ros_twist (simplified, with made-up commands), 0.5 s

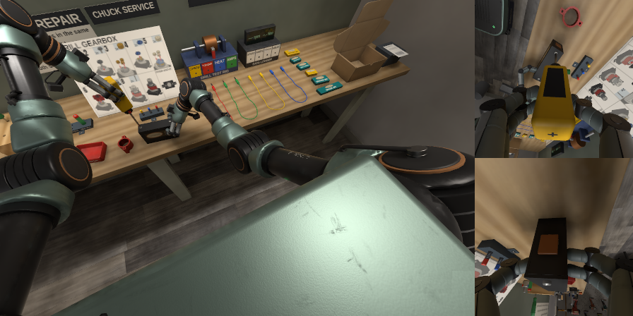R 682 16 55, 23 57 -79, -96 25 -10, 37, tips 0 -32 131, 12 22 130, -12 22 130. L 702 118 266, 12 -35 -93, 94 33 -1, 36, tips 0 27 145, 12 -26 146, -12 -26 146. Base. Camera 115 -29 649, 44 -22 -87, -45 -89 0

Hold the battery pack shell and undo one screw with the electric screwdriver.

right_twist: {linear: {x: -0.001, y: 0.000, z: 0.000}, angular: {x: 0.00, y: 0.00, z: 0.00}}
right_gripper: {position: 0.022}
right_thumb: {thumb_x: 0.000, thumb_y: 0.000, thumb_z: 0.000}
right_index: {index_x: 0.000, index_y: 0.000, index_z: 0.000}
right_middle: {middle_x: 0.000, middle_y: 0.000, middle_z: 0.000}
left_twist: {linear: {x: -0.001, y: -0.001, z: -0.006}, angular: {x: 0.00, y: 0.00, z: 0.00}}
left_gripper: {position: 0.021}
left_thumb: {thumb_x: 0.000, thumb_y: 0.000, thumb_z: 0.000}
left_index: {index_x: 0.000, index_y: 0.000, index_z: 0.000}
left_middle: {middle_x: 0.000, middle_y: 0.000, middle_z: 0.000}
cmd_vel: {linear: {x: 0.000, y: 0.000}, angular: {z: 0.000}}
